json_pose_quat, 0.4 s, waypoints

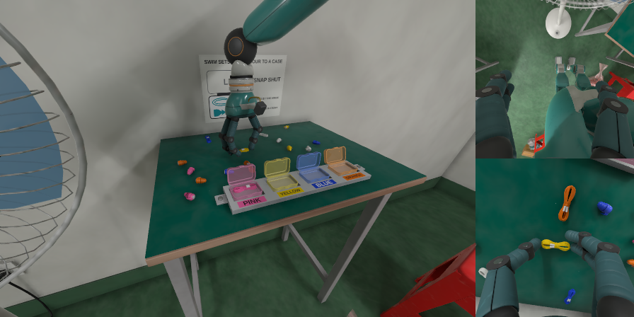R 460 -374 27, -8 3 -100, 16 99 2, 41, tips 0 -30 145, 12 24 146, -12 33 146. L 259 169 317, 0 0 -100, 0 -100 0, 126, tips 0 75 145, 12 -74 147, -12 -74 147. Base. Head -45 31. Camera 172 -64 247, 61 -61 -51, -71 -71 0
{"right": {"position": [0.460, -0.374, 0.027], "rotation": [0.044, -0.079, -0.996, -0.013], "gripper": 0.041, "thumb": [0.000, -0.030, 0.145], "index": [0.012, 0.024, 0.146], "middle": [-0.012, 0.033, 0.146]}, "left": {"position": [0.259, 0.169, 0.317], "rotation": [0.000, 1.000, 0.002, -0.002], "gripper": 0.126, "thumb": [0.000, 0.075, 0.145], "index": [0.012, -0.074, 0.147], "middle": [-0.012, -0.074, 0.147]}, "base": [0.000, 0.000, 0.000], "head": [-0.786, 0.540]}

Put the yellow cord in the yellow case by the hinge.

{"right": {"position": [0.398, -0.361, 0.081], "rotation": [0.042, -0.104, -0.994, -0.014], "gripper": 0.026, "thumb": [0.000, -0.027, 0.144], "index": [0.012, 0.024, 0.145], "middle": [-0.012, 0.026, 0.145]}}
